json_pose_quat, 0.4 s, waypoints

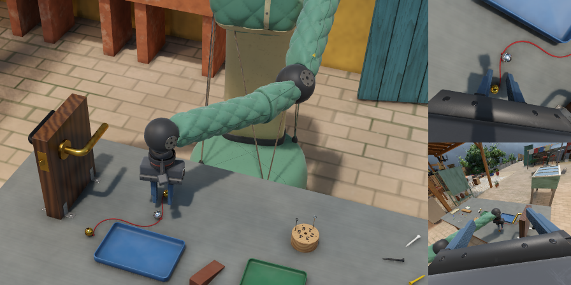R 622 -362 533, 89 41 -22, 43 -90 3, 110. L 991 -119 35, 6 0 -100, 5 -100 0, 30. Camera 2220 233 1277, -76 -13 -63, -19 98 2
{"right": {"position": [0.622, -0.362, 0.533], "rotation": [0.123, -0.759, -0.181, -0.613], "gripper": 0.110}, "left": {"position": [0.991, -0.119, 0.035], "rotation": [0.001, -0.999, -0.025, -0.032], "gripper": 0.030}}

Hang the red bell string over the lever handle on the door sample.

{"right": {"rotation": [0.123, -0.758, -0.181, -0.614]}, "left": {"position": [0.989, -0.121, 0.008]}}
